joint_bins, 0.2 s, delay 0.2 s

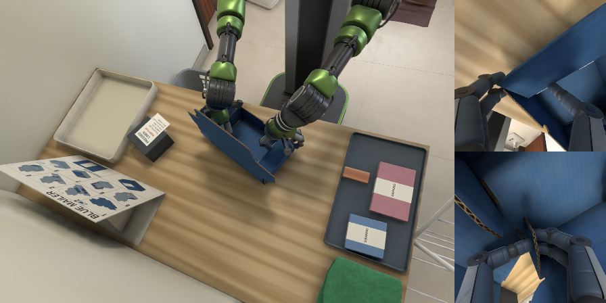R joints -17 12 71 -21 -97 -32, 544 -116 36, 31 12 -94, 57 77 29, 0, tips 0 -4 125, 12 8 132, -12 9 131. L joints -10 4 84 32 -64 124, 518 89 63, -1 1 -100, 52 -85 -1, 64, tips 0 38 145, 12 -48 145, -12 -37 146. Torso joints 762. Base. Camera 856 230 884, -28 -33 -90, -43 88 -19

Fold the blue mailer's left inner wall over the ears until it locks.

128 129 127 128 128 128 0 128 128 128 128 128 128 128 128 128 129 130 122 130 128 122 97 128 128 128 128 128 128 128 128 128 128 128 128 128
